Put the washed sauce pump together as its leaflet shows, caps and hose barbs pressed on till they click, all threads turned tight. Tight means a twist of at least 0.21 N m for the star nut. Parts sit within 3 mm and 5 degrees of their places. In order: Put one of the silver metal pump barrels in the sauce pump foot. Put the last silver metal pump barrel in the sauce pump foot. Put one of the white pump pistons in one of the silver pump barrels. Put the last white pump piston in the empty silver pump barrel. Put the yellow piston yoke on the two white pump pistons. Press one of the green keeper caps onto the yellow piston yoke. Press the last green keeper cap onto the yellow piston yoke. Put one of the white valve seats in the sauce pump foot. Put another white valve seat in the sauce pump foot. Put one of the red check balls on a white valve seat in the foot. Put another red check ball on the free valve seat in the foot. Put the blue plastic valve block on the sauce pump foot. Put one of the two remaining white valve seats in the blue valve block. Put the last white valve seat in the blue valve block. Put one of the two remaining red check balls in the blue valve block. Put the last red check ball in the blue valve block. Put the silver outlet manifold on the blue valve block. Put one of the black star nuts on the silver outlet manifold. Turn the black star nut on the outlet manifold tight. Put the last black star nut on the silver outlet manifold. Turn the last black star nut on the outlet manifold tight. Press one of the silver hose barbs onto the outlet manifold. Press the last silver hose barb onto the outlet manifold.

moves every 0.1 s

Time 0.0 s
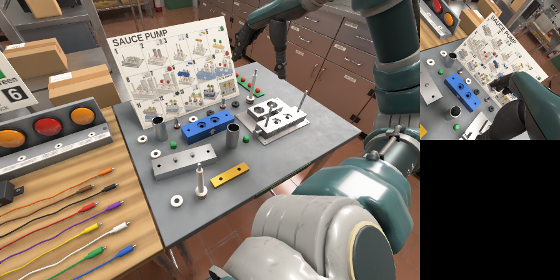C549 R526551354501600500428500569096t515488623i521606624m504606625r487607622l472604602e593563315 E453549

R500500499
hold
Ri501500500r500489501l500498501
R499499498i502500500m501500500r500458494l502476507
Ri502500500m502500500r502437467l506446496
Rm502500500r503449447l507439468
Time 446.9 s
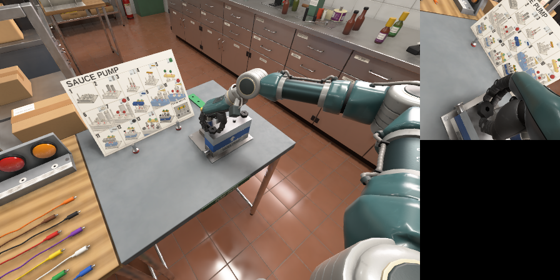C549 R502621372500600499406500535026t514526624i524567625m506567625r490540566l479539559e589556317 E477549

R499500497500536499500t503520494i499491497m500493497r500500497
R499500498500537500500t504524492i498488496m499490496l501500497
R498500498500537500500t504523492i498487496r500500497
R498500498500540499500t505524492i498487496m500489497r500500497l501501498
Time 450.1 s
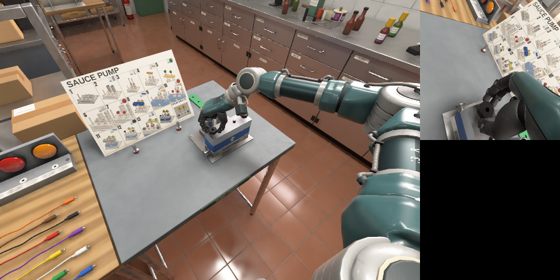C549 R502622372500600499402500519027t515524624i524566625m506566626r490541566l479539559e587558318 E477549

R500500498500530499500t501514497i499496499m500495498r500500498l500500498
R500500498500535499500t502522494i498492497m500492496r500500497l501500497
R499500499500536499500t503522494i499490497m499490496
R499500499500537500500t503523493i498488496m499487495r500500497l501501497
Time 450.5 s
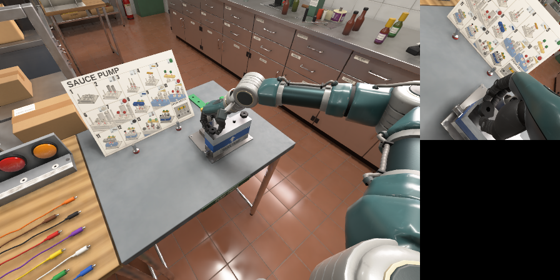C549 R502622372501600500419501559024t514527624i524566625m506566625r491541563l479539557e590556316 E477549

R499500499500537500500r499500497
R500500499500541500500t503522493m500488496l500500498
R500500499500546499500t503521493i499490497m500489496r500500497l500500498
R500500499500551499500t502520494m500490496l500500498
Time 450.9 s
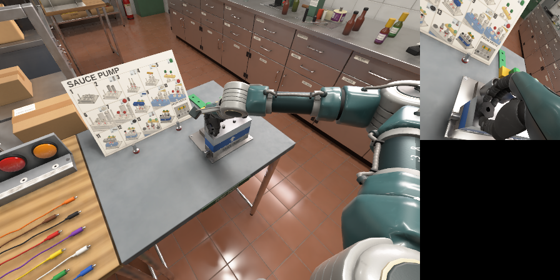C549 R502622372500600500472500596023t515527624i524565625m506565625r490540559l479540554e587557318 E477549

R499501499499554499500t502518495i499491498m500490497r500501497l500501498
R499501499499557500500m499491497l500501498e458504525
R499501498499558499500t502517495i499493498
R500501498499559499500t502516495m499492497r500501499l500501499
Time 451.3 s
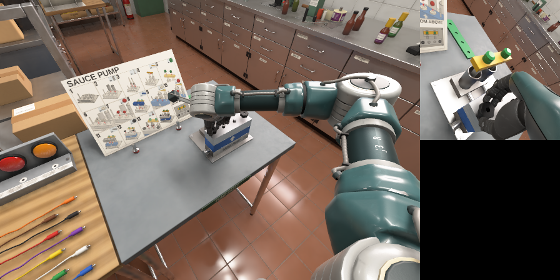C549 R502621372499600500539500592023t515527624i524565625m506565625r490541557l478541552e572558328 E477549

R499502497498559499500t501514496i499494498m500493497l500501499e452507518
R499502497498546499500t501508499i499497500m500497499e462498513
R499501497499524499500t500501500i500500501m500500501r500499500l500499500
R500501497499495500500t501499500i500501500m500501500
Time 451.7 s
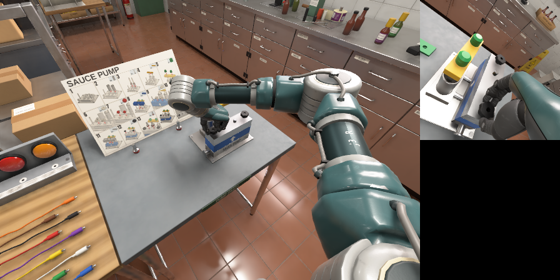C549 R502621372500600501585500553026t514526624i524566626m506566625r490541556l478541551e559559333 E477549

R500501498499467500500t501499500i500501500m500501500
R500501499500449500500t500498500i500502500m500502500e539489487
R500499499501443501500t500498500i500502500m500502500
R499498499501442501500
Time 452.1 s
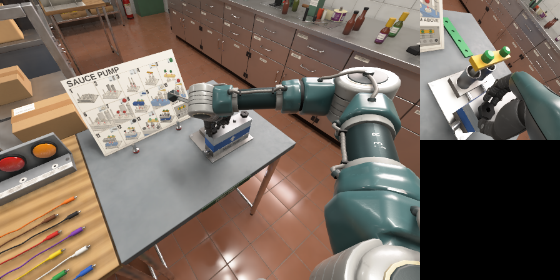C549 R502621372500600500533500594030t515523624i524568625m506568625r490541557l478541551e571556328 E477549

R499499499501441501500m500502500r500500503l501500501e546495475
R499499499501443501500i500501500r500499504l501499505
R499498499501447501500i500501500r499501505
R499498498500452501500r500500505l500499503
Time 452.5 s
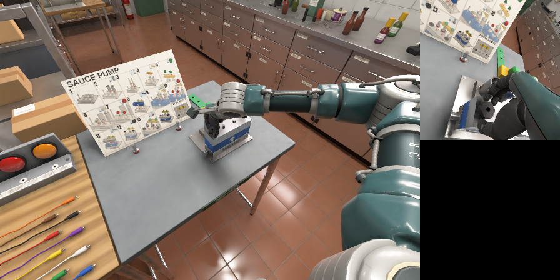C549 R502622372501600500467501594032t515523624i524569625m506570625r490540561l479540555e586555319 E477549

R499498499500457501500i500501500r500500504l500500502
R499498500500461502500t500501500r500499503l500500502
R499498500501464502500r500500502
R499498500501465502500r500500502l500500502
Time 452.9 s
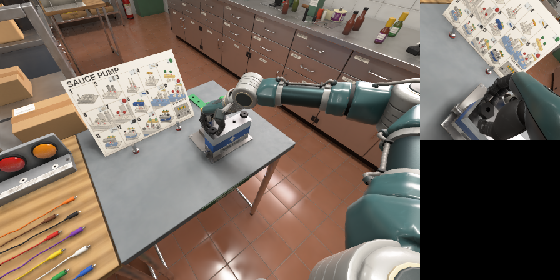C549 R502622372501600499422501562032t515523624i524570625m506570625r490540565l478540558e590554316 E477549

R499498499501465502500e496500504
R499498499500465501500
R499498499501471501500l501499501
R499499498500483501500e494514504
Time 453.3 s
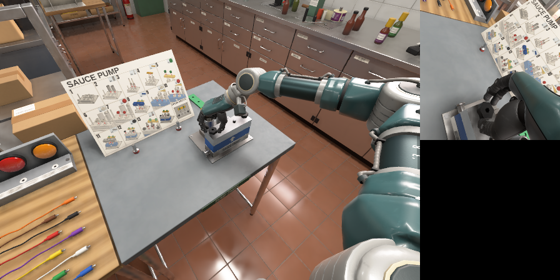C549 R502622372501600500402501521032t515524624i524570625m506570625r490540566l478539559e587556318 E477549

hold
hold
hold
R499500499501501500500t500502500i500498500m501498500
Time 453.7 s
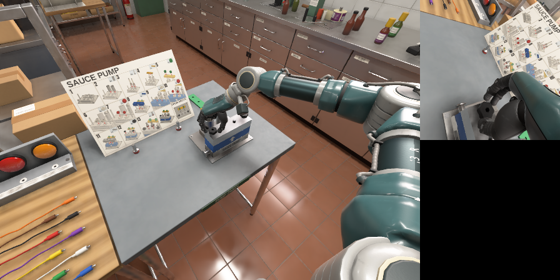C549 R502621372500600499401500516032t515523624i524570625m506570625r490540566l479539560e587558318 E477549

R499500499501504500500t500505500i500495500m501495500
R500500498500515500500t500502500
R500500498499527499500t500504499i499499499m500499499r500500499
R500500498499535499500t501512497i499496499m499496498r500500497l500500498
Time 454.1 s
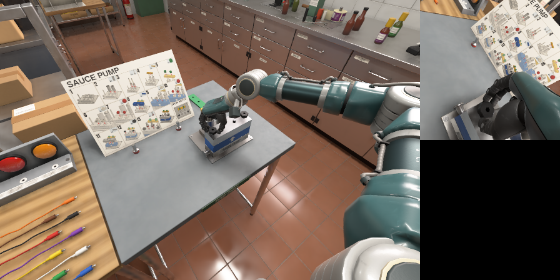C549 R502622372500600499408501540026t515526624i524567625m507567625r490540566l479539560e589557317 E477549

R500500499500537499500t502520494i499492497m499492496
R500500499500537500500t503525492i499489497m499489496r500500497l501500497
R499500499500537500500i498489496m500488495r500500497l501501497
R499500499500540499500t502525492i498488497m500487496r500500497
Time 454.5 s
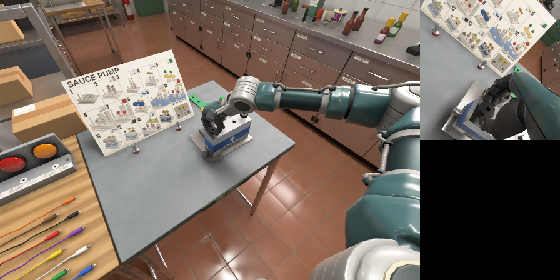C549 R502622372500600499440500580023t515528624i524566624m506566624r490540562l479539556e590556316 E477549

R499500499500544499500t502524492r500500497l500500498
R500501499500549499500t502523492i498489497m499488496r500500497l500500498
R500501499499554500500t502520493i498491497m499490496l500500498
R500501499499557499500t502518495i499492498m499492497r500501497l500501498e459505525
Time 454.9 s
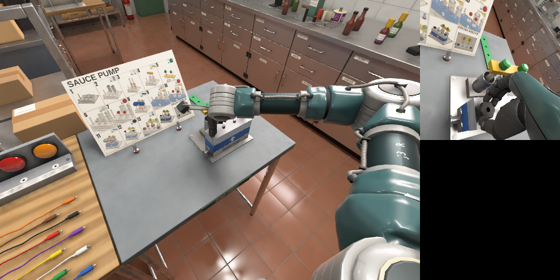C549 R502621372500600500495500600023t515528624i524566625m506566625r490540559l479540554e582558322 E477549

R500502498499558499500t501516495i499493498l500501498
R500502498499559498500
R500502498498559499500t501516496i499494499m500493498r499501499l500501499e451509519
R499502497498550499500t501510498i499496499m500496499r500501500e459503514
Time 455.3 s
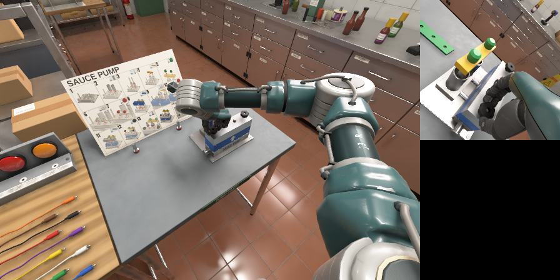C549 R502621372499600501576500565023t515527624i524565625m506566625r490541557l478541552e564560331 E477549

R499501497499528499500t500502500i500499500m500499500r500500501l500500501
R499501497499501499500t501499500i500501500m500501500r500499501l500499501e495490502
R500502497499473500500t501499500i500502500m500501500e519485495
R500501498499453501500t500498500i500502500m500502500
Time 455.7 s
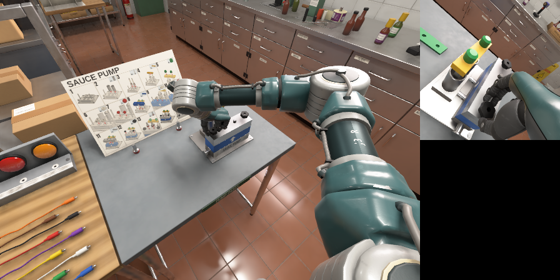C549 R502622372500600500570500572027t516525624i524567625m506567625r490540558l478540553e561557332 E477549

R501500499500444501500t500498500i500502500
R500498499501441501500
R499499499501441501500m500501500r500500502l501500502
R499498499501443501500i500501500m500501500r500500504l501498503
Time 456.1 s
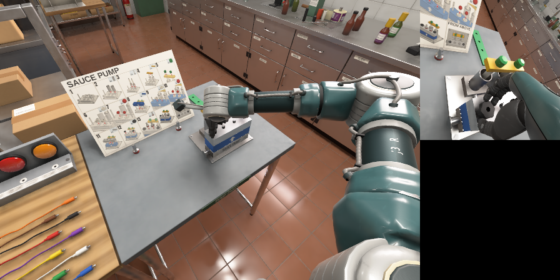C549 R502622372501600499497501600030t515524624i524569625m506569625r490540559l478540554e579556324 E477549

R499498499501447501500m500501500l501499505e534495478
R499498499501450501500r500500502
R499498499501455502500r500500502l500500503
R499498500501460502500r500500502
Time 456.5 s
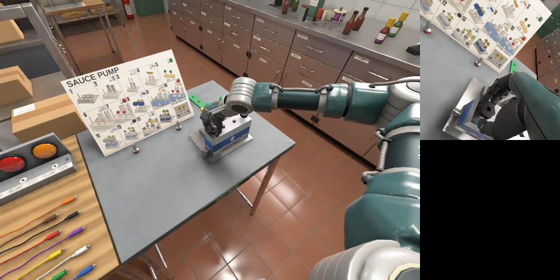C549 R502622371501600499442501581031t515523624i524570625m506570625r490540562l479539558e589554317 E477549

R499498500501463502500r500500502l500500502
R499498500501464501500r500500502
R500498500500464501500r500500502
R499498499500463501500
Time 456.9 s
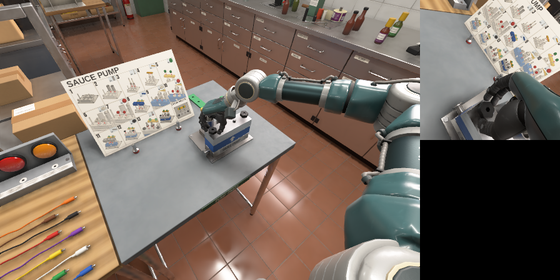C549 R502622372501600500410501543031t515523624i524570625m506570625r490540565l479539560e589555317 E477549

R499498499501469502500e493515505
R498498498501483502500
hold
hold
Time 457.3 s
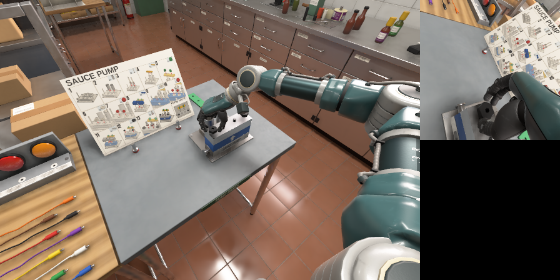C549 R501620372499600500401499516031t515523624i524570625m506570625r490540566l479539560e587557318 E477549

hold
R500501499t500502500i500499500m500498500
R500501499500503499500t500505500i500496500m500496500
R500500499500516499500m500496500
R500499499500529499500t499500500i500499500m500499500
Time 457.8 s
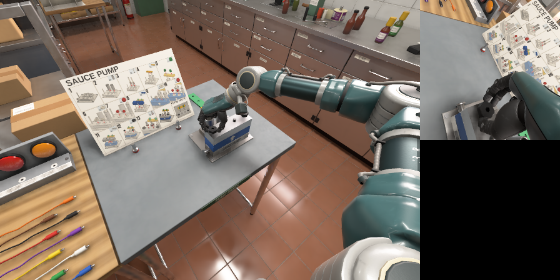C549 R502621372500600500403500524026t515526625i524567625m506567625r490540566l479539560e588557317 E477549

R500500498500536500500t501511497i499496499m500496498r500500499l500500499
R499500498499537499500t503521493i498490497m500491496r500500497l501500497
R499500498499537500500t504525491i498488496m500489495
R498500498500537499500t504522492m500490496r500500497l501501497
